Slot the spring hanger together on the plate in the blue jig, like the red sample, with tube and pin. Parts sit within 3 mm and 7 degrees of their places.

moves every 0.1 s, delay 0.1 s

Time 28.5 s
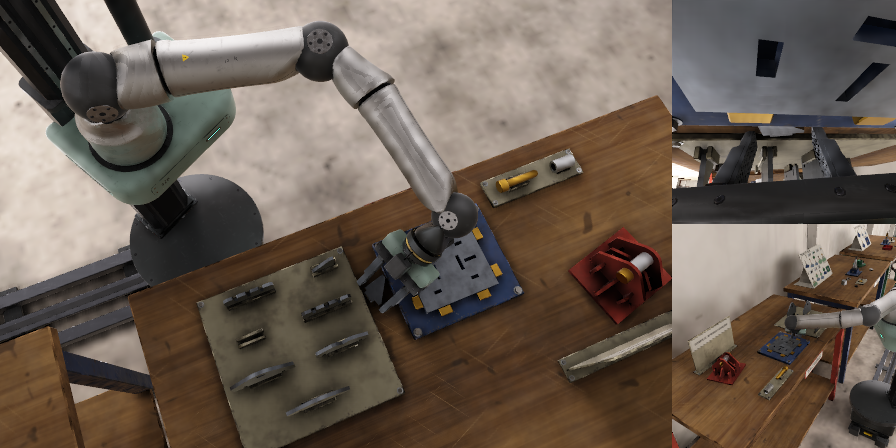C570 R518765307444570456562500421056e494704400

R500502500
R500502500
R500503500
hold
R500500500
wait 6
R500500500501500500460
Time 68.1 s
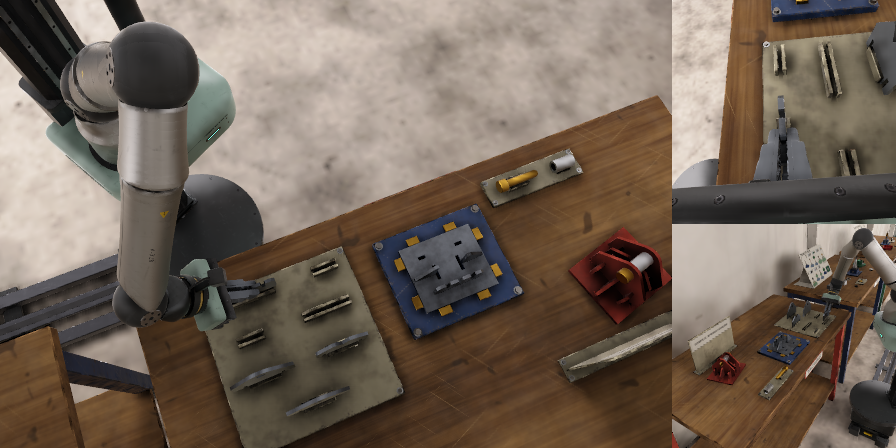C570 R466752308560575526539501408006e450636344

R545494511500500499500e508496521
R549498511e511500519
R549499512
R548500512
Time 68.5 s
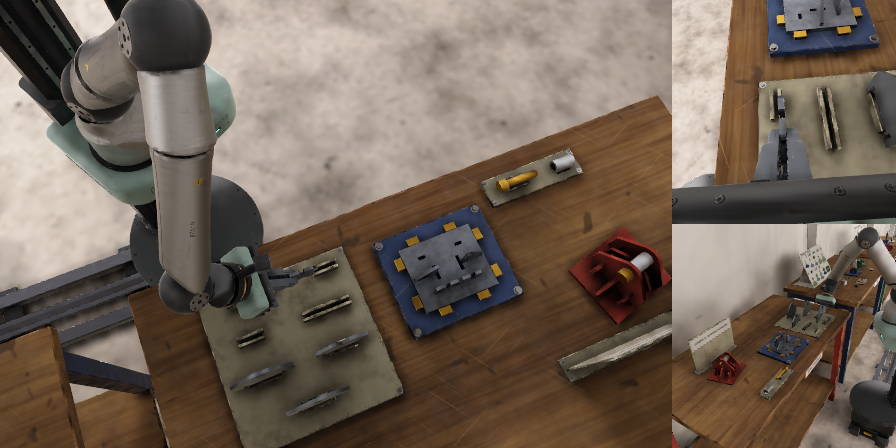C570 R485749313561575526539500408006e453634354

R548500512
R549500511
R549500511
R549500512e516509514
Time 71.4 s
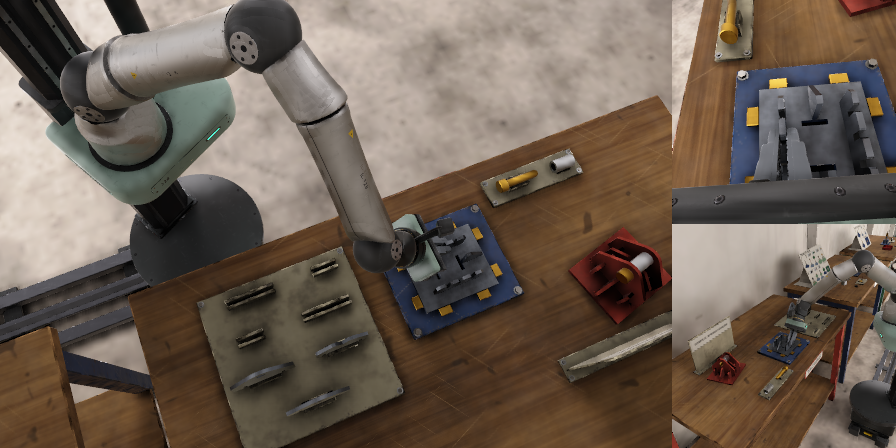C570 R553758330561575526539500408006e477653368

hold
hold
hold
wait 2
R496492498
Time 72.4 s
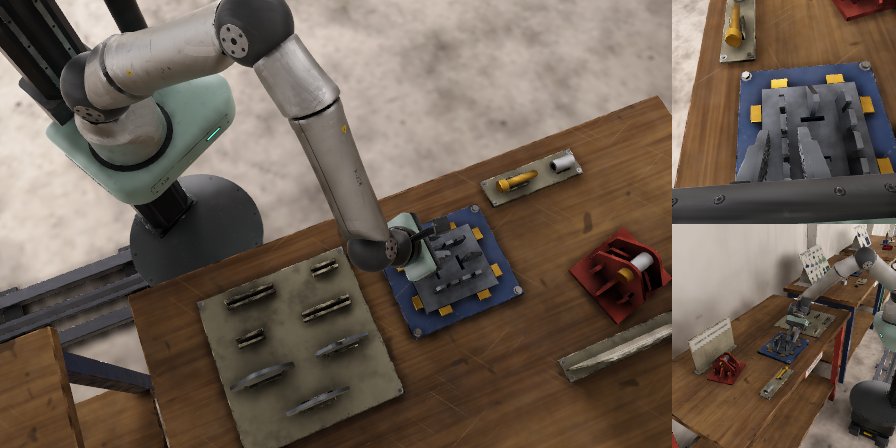C570 R551753329561575526539500408028e475649369

R490485491
R481486482500500499500
R471489474
R465492468501500499500
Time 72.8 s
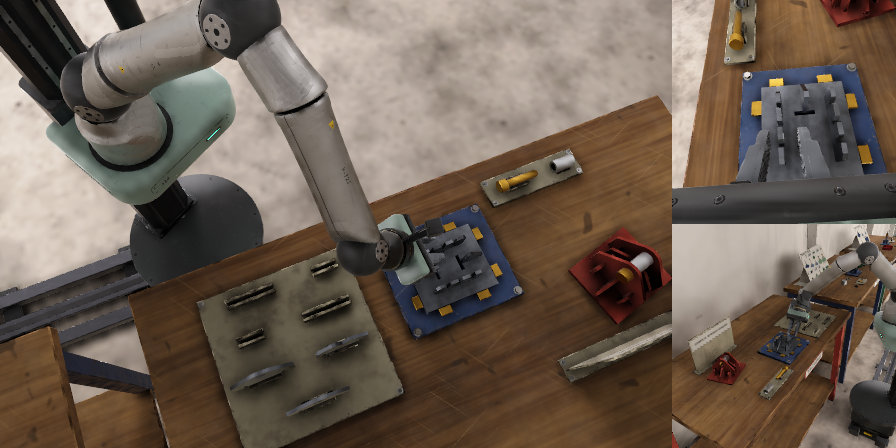C570 R545746324561575525539500408028e470645367

R463495466501500499500e491497481
R461496465501500499500e491499480
R461496466501500499500e490500478
R462496465e490501477
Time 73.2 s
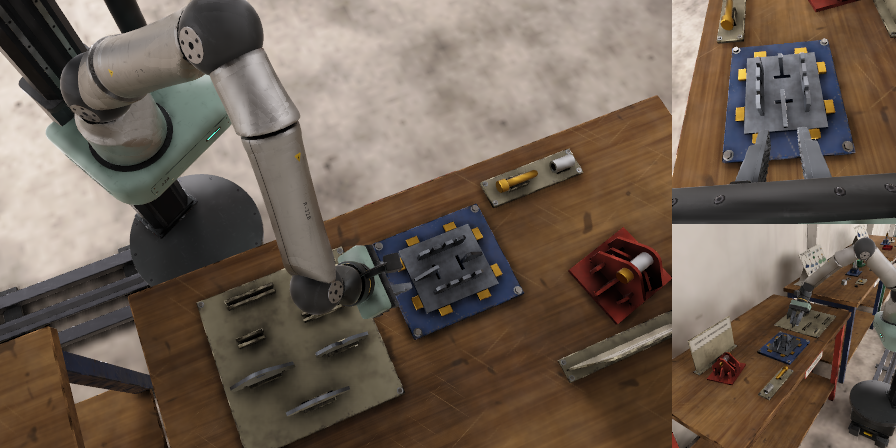C570 R529744309563573526538500408028e466643358

R462497465500500499500e491502476
R462498465e491504475
R463499466501500499500e490506475
R467502470501500499500e492508475
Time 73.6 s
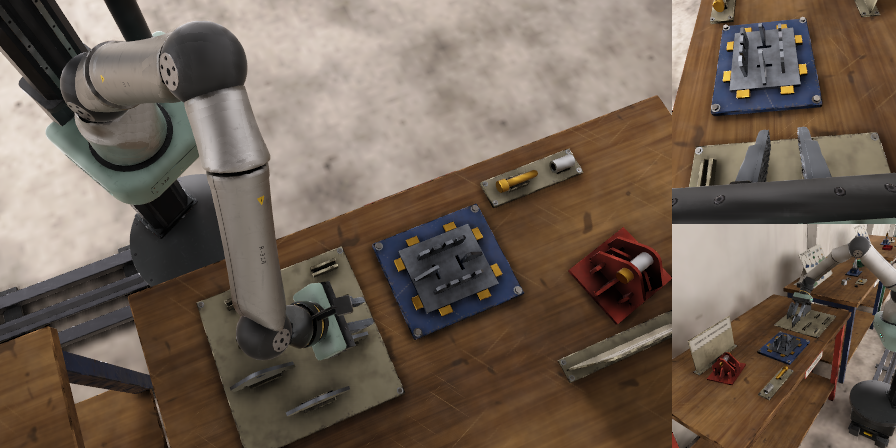C570 R512742293564572526538500408028e461644348

R473506475500500499500e494509478
R483509484500500499500e497509484
R491511492
R497507497
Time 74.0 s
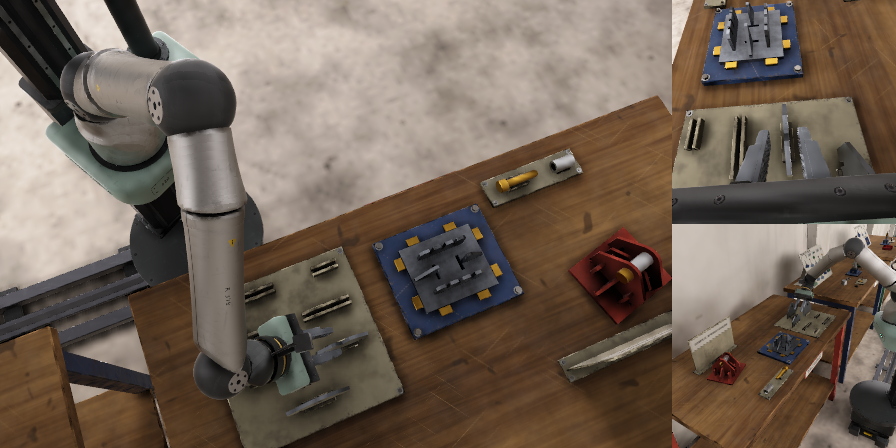C570 R500744282565571527538500408028e459647338

hold
hold
R504506502
R509512504500500500492
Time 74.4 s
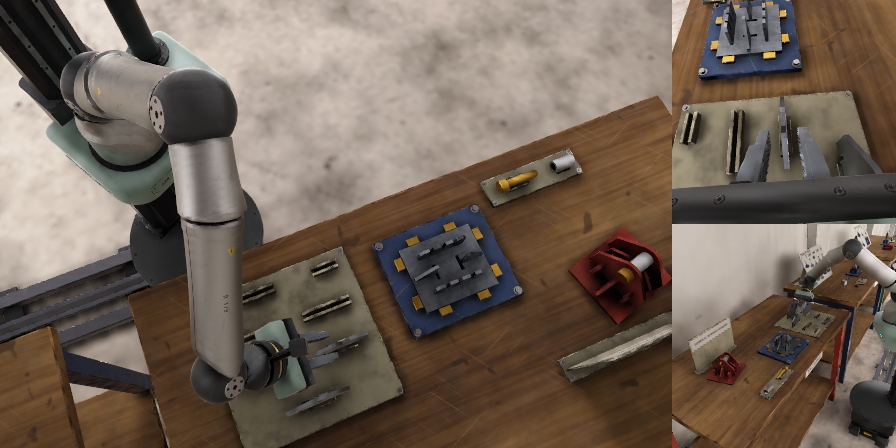C570 R499746282565571527538500408028e459649337

R513515506
R514516506
R512514505
R509511503
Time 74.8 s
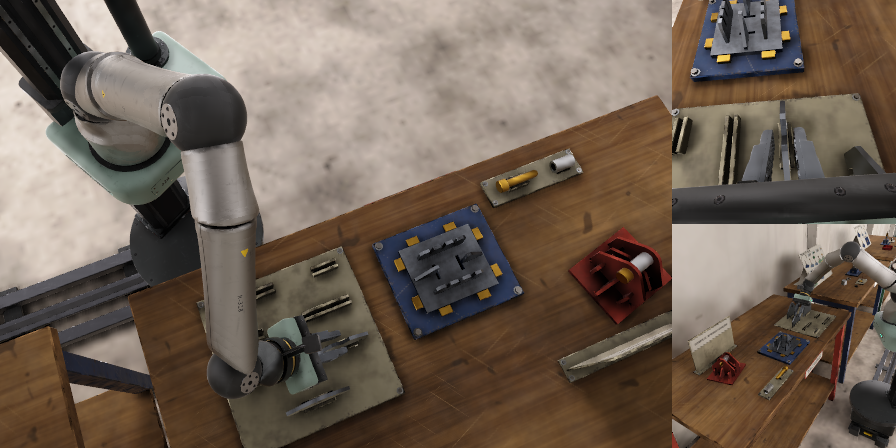C570 R504752284565571527538500408020e462652337

R504505502
R501502501
hold
R500500500500500500480
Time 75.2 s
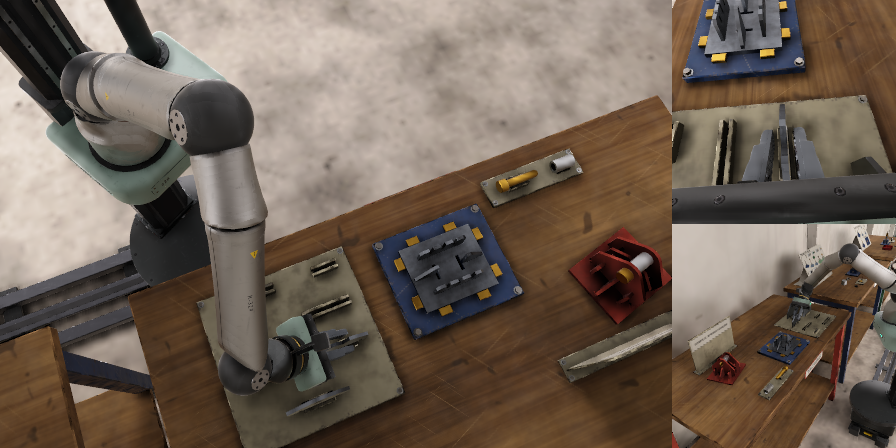C570 R506755285565571527538500408020e463654337

hold
hold
hold
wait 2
R500493500
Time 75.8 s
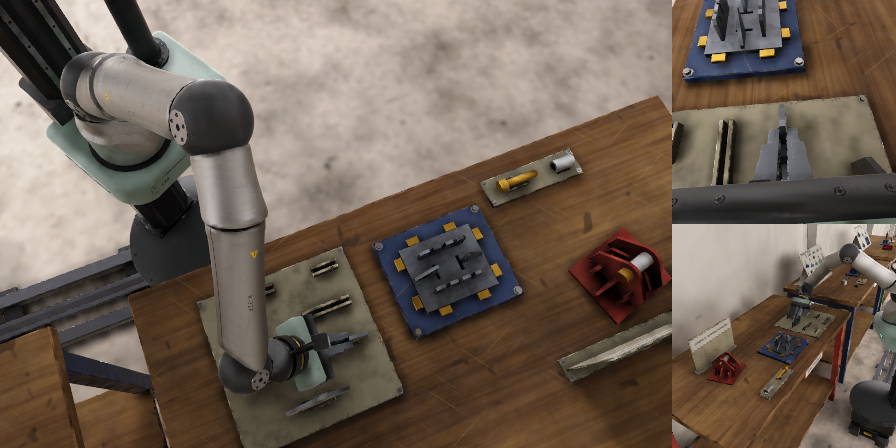C570 R507755285565571527538500408006e463654337

R500487500
R500486500500502500500
R502488501500504500500
R508485504500507500500
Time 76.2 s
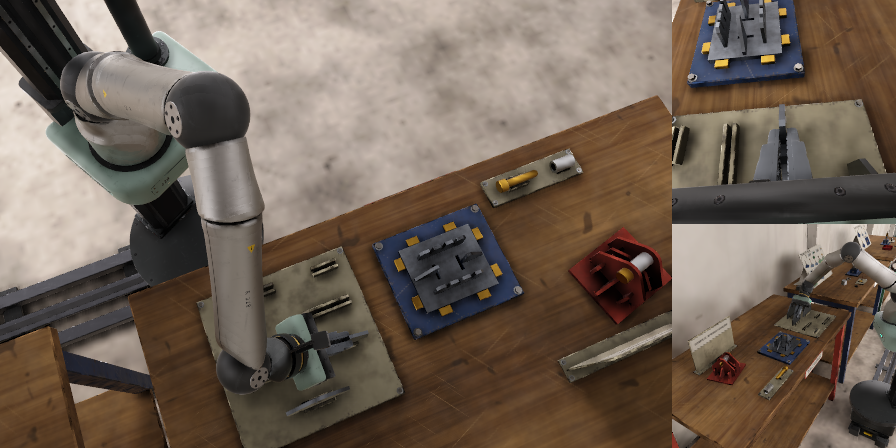C570 R506751285565571526537500407006e462651338

R513481507500510500500
R515484509500513500500
R516489509500516500500e501486526
R516493509500517500500
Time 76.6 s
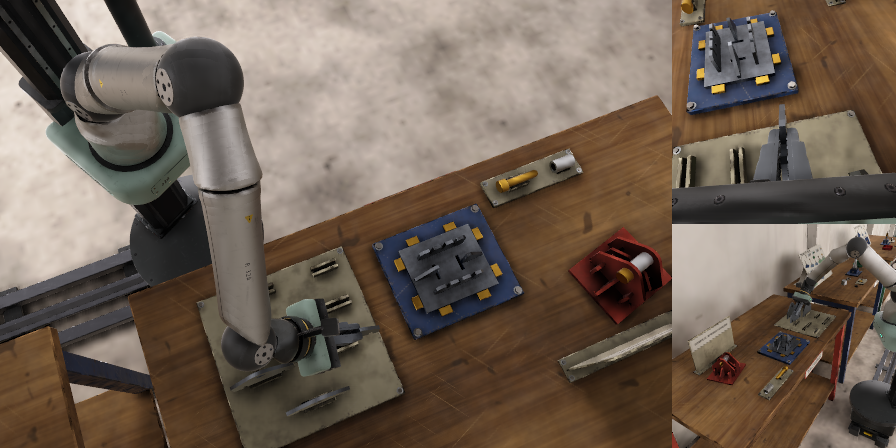C570 R512745288568571516523500403006e461644346

R517494510500517499500
R518494511500518499500
R521494514500518500500
R523494516500517500500
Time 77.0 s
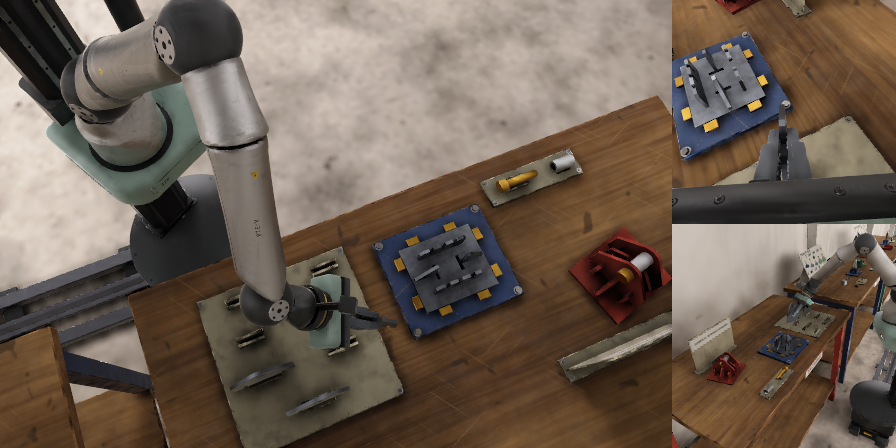C570 R519742292571571497496500400006e461639358

R524495516500517500500
R524495516500517500500
R524495516500517500500
R523494516500517500500
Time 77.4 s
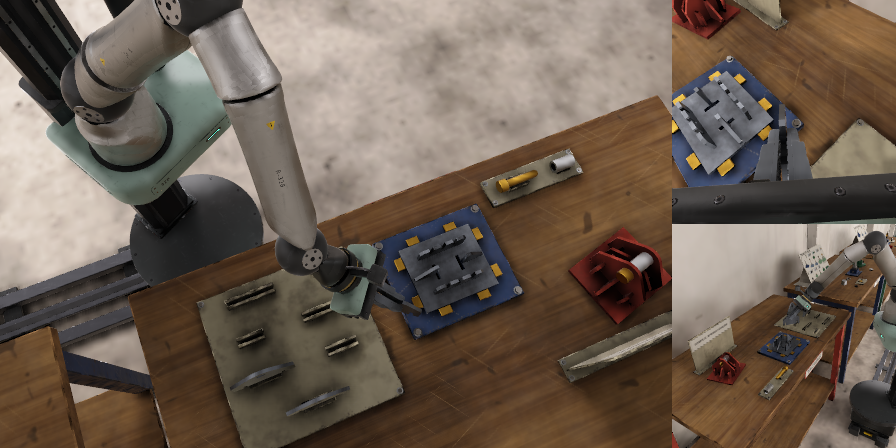C570 R530740299567571478469500405006e461635370

R523494516500517500500
R523494517500517500500
R523495517500517500500
R522495515499517500500
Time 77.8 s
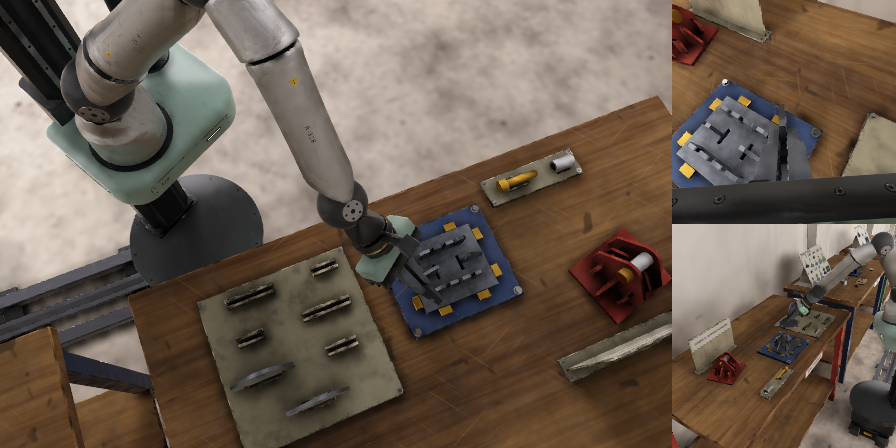C570 R540738307559571461445500416006e462635380

R520496514499517500500
R517497513500517499500
R514498510500517499500
R512500509500515500500
